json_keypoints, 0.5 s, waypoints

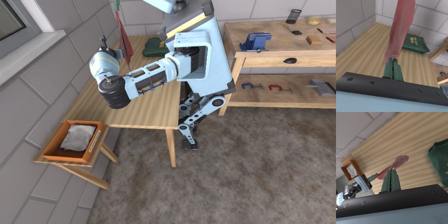R 506 -174 1243, 26 16 -95, -24 -94 -23, 1. L 497 12 1053, 8 -91 -41, -100 -9 -1, 2. Base. Camera 55 823 1481, 13 -62 -77, -99 -11 -8
{"right": {"points": [475.8, -193.9, 1357.0, 509.0, -164.3, 1245.0, 503.9, -184.5, 1240.2]}, "left": {"points": [487.4, 120.7, 1102.6, 486.3, 10.8, 1053.2, 508.2, 12.7, 1053.3]}, "base": [0.0, 0.0, 0.000]}

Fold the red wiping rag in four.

{"right": {"points": [448.4, -184.2, 1326.3, 472.3, -151.2, 1213.0, 463.1, -168.2, 1207.9]}, "left": {"points": [459.7, 165.7, 1156.8, 454.7, 70.2, 1083.5, 474.7, 71.2, 1083.6]}, "base": [-0.1, 0.1, 0.000]}
